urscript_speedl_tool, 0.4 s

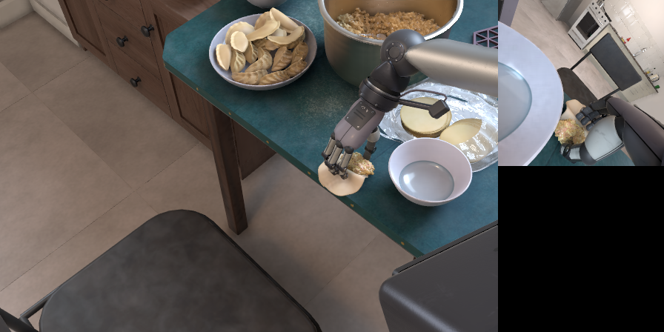R 110 787 601, 0 100 0, -81 0 -59, 41, tips 13 12 104, 18 66 105, 4 67 105, -10 66 102. Camera 1519, -7 79 61, 100 8 0

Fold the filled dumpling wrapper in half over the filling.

speedl(in_tool([-0.001, -0.001, -0.032, 0.00, 0.00, 0.00]), a=5)
rq_move(131)
set_thumb([0.000, 0.006, 0.000])
set_index([0.000, 0.000, 0.000])
set_middle([0.000, -0.005, 0.002])
set_ring([0.000, 0.000, 0.000])
